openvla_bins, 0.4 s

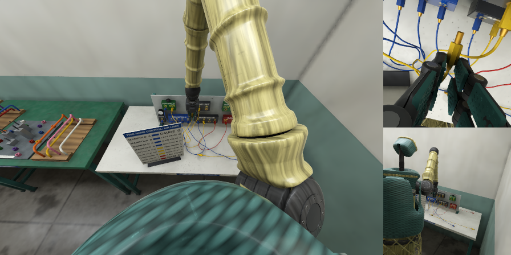R 4 -74 886, 0 59 81, 100 2 -1, 14. Base. Head -34 49. Camera 873, 0 -65 -76

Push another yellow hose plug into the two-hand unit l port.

128 128 128 128 128 128 0 128 128 128 128 128
